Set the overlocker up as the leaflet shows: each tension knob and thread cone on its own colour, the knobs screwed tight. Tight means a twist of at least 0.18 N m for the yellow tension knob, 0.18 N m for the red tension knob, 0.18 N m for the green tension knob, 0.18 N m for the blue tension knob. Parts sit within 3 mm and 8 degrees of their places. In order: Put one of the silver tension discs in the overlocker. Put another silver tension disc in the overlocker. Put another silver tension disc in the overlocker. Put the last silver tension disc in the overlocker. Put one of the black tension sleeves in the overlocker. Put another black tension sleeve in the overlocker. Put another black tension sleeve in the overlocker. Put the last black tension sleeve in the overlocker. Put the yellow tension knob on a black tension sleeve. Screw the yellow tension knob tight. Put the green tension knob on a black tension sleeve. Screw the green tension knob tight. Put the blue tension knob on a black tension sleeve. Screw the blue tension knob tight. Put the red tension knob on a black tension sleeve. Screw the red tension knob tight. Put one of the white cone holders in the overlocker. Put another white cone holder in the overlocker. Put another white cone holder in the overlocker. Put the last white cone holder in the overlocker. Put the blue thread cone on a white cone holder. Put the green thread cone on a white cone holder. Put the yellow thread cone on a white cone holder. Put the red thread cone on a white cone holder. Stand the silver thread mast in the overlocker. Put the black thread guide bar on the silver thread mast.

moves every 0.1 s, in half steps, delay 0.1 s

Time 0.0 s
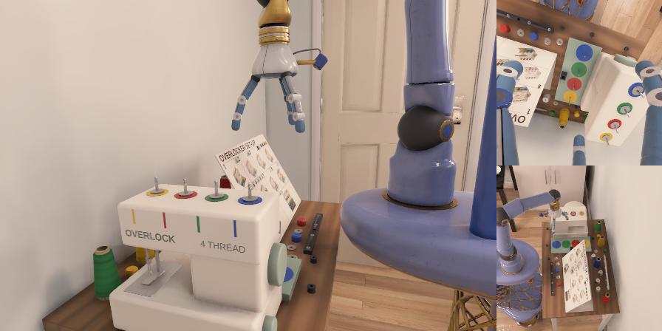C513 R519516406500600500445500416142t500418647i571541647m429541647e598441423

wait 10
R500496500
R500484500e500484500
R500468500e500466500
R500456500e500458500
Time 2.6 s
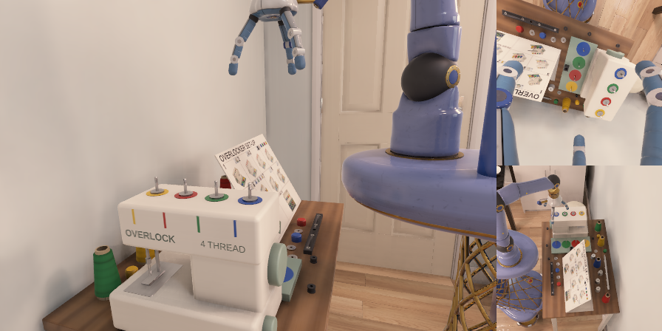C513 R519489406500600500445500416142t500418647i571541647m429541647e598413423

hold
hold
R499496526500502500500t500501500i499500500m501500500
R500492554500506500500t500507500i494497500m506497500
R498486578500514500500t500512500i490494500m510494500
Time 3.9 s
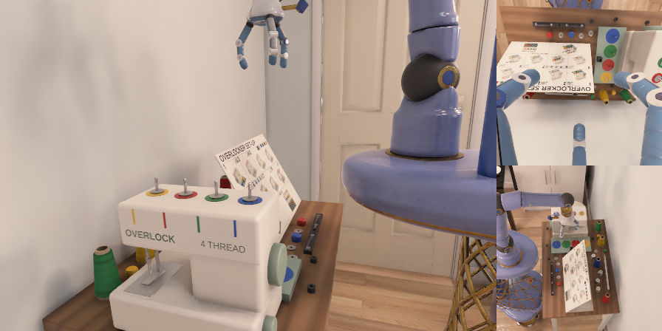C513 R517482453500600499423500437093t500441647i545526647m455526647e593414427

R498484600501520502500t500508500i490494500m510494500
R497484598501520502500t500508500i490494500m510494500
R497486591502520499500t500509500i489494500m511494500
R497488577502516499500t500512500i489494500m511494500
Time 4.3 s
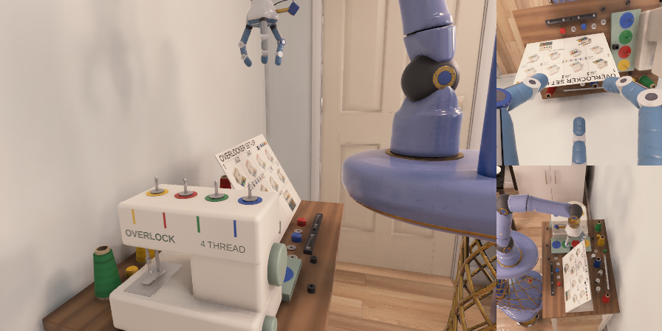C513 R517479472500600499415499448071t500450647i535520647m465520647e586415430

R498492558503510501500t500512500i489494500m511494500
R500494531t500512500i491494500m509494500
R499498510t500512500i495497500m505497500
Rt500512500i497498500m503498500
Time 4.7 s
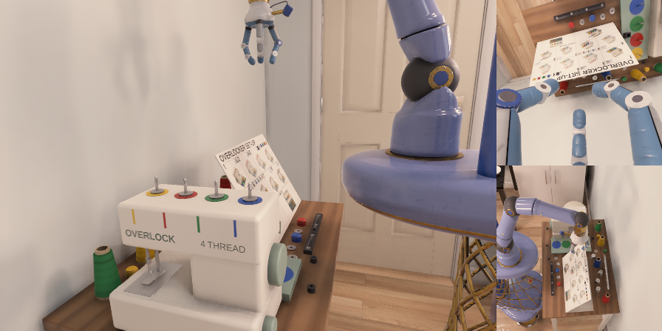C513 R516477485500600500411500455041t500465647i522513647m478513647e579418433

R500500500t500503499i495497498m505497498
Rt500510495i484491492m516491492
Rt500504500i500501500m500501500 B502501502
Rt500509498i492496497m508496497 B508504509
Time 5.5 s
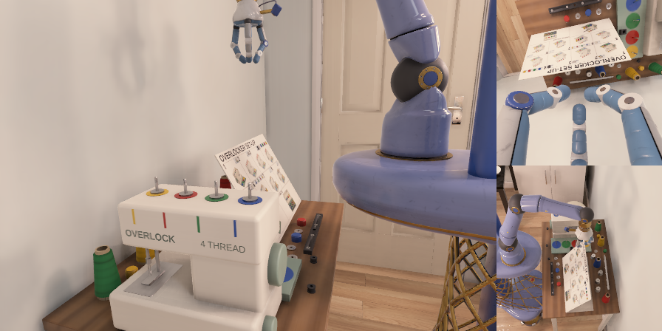C513 R502477478500600500414500449024t500478646i517510646m483510646e566418431

B536519544
B534518541
B527514534
B519510524
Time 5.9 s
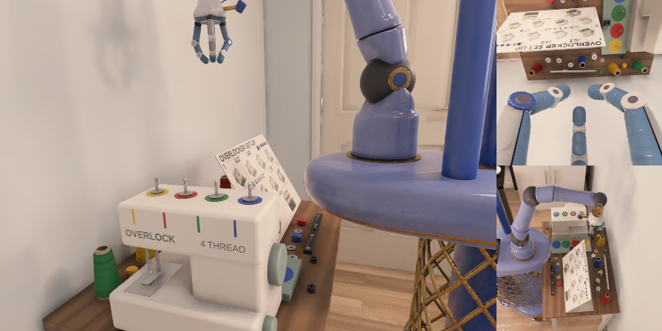C513 R478477464500600500421500438026t500479647i518511646m482511646e549418425

B510505512
hold
hold
hold
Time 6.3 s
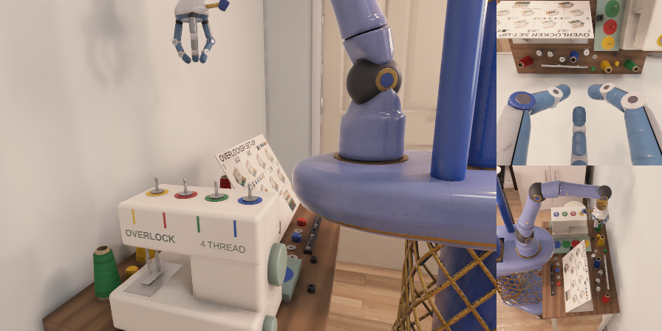C513 R473477460500600500423500436026t500479647i518511646m482511646e546418424

hold
R494526496500502500500
R489556491500504500500
R481580487500506500500
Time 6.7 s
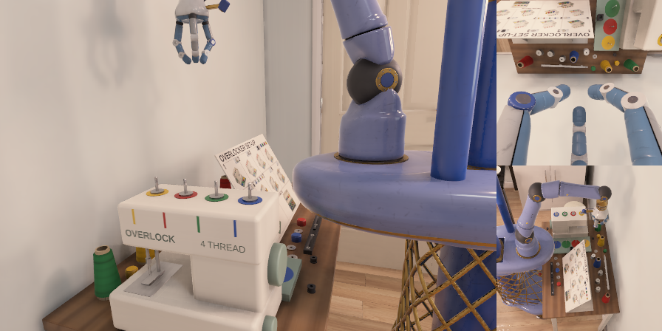C513 R472481459500600500423500437026t500479647i518511646m482511646e545418424

R481596485500508500500
R481602485501508502500
R481604485501510502500
R480604483500510500500
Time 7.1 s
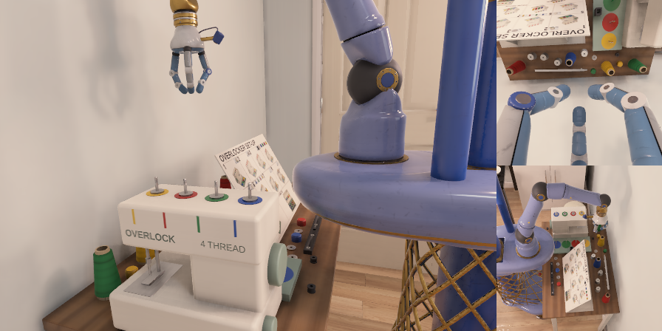C513 R468502456500600500419500441026t500479647i518511646m482511646e538421422

R480606483500510500500
R481606485501508502500e451528486
R481604485501508502500
R481604485501510502500
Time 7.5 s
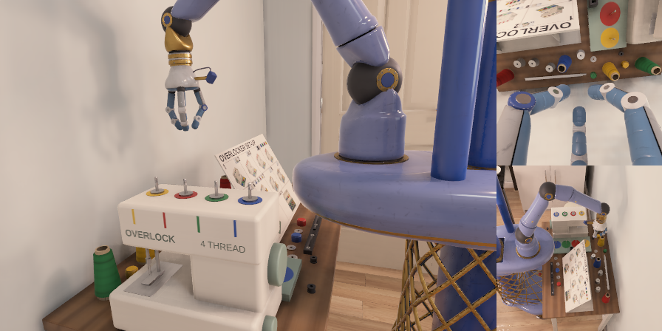C513 R463526452501600500415501447026t500479647i518511646m482511646e527428420

R481606485499510503500
R481604485499510503500
R481604485501510502500
R479606486501510502500
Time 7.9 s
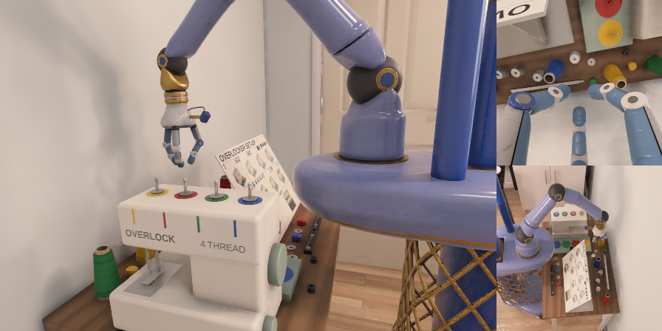C513 R459549449501600500411501454026t500479647i518511646m482511646e514438420

R479604486501510502500e446562494
R481606485501510502500e448568494
R480604483501510502500e451570499
R479602486499508503500e456572502
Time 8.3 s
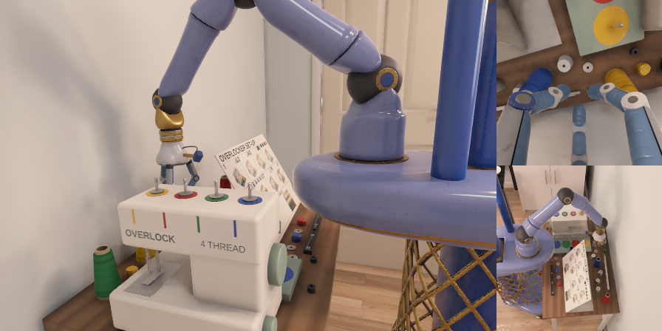C513 R455573446501600500408501461026t500479647i518511646m482511646e503453419

R481598487499508504500
R484584490501508504500
R489562491
R494532496499502503500
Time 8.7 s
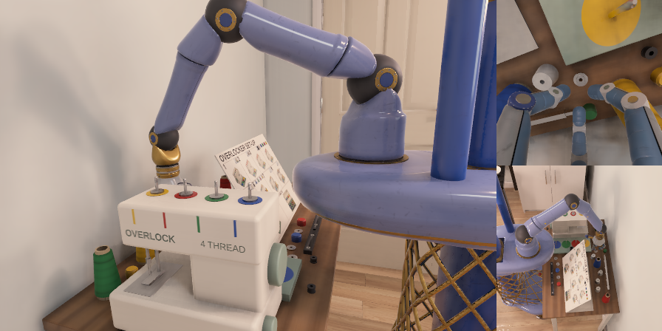C513 R452591443501600500406501466026t500479647i518511646m482511646e497465419

R497510499
hold
hold
hold
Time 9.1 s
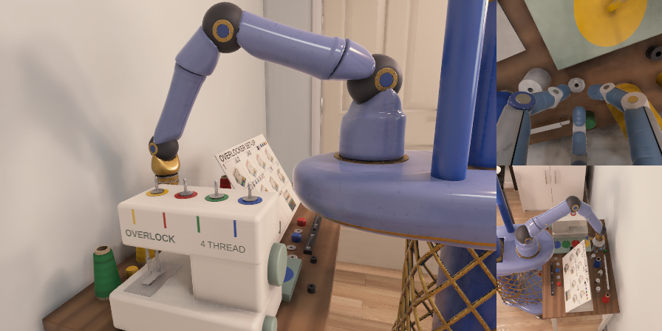C513 R451595443500600500406500467026t500479647i518511646m482511646e495468420

hold
R503512503
R508524504
R505526503
R503520501
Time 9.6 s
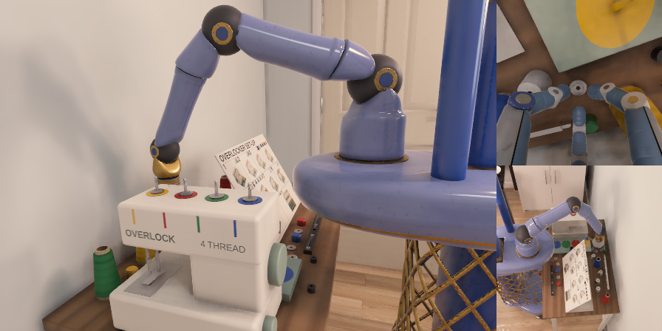C513 R452598443500600500406500467026t500479647i518511646m482511646e494470421

R500512500
hold
hold
hold
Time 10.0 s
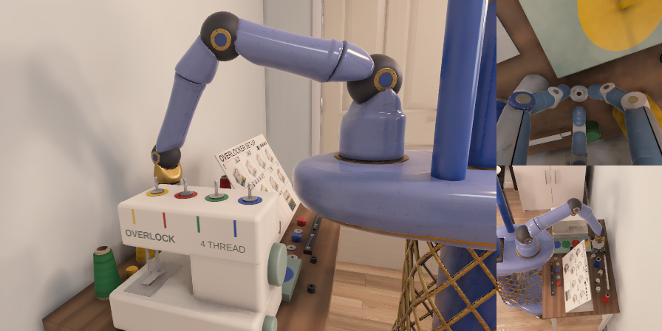C513 R452601443500600500406500467026t500479647i518511646m482511646e494472421

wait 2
R500502500
R500506500
R500508500
R500508500
R500508500
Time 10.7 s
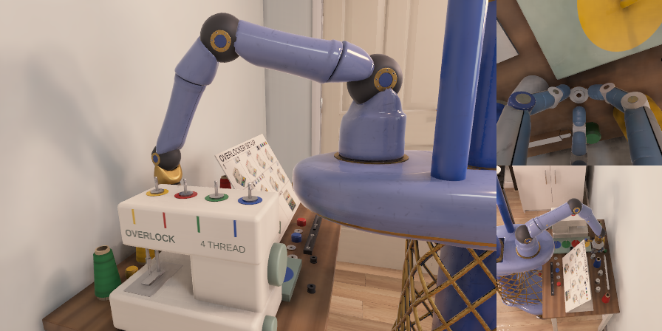C513 R452602443500600500406500467026t500479647i518511646m482511646e494473422

R500500500
hold
hold
hold
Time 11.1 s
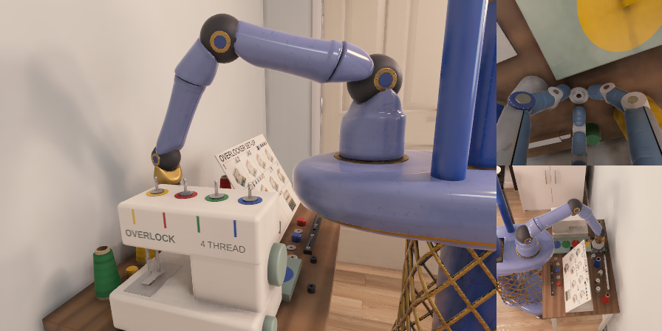C513 R452602443500600500406500467026t500479646i518511646m482511646e494473422

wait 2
Rt500503500i498499500m502499500
Rt500505500i497498500m503498500
Rt500505500i497498500m503498500
Rt500505500i496498500m504498500
Rt500499500i501500500m504498500
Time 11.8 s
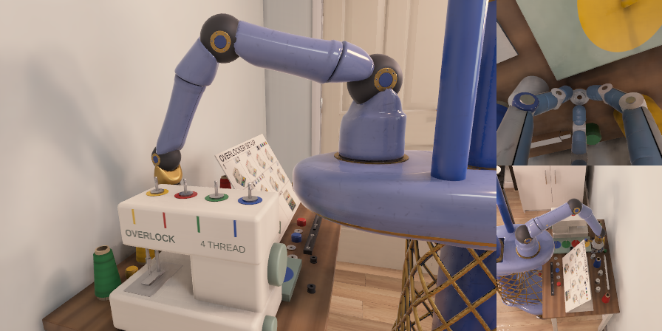C513 R452602443500600500406500467020t500483647i516509647m484509647e494473422

Rt500502499i498499499m502499499
Rt500506497i494496497m505497497
Ri493496497m505497497
hold
Ri495497498m505497498
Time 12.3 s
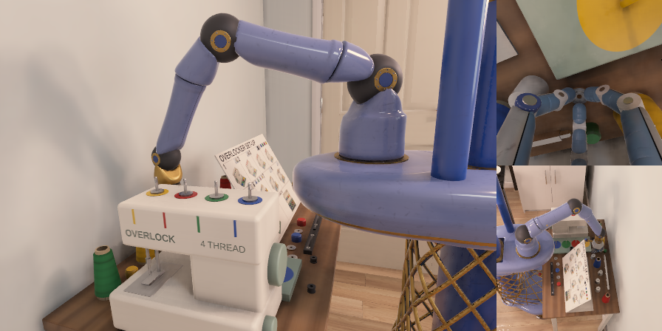C513 R451602443500600500406500467012t500488645i513507645m487507645e494472422

Rt500503499i494497497
Ri493496497m506496497
hold
R500500500
R502494499
R502484499
R500462500
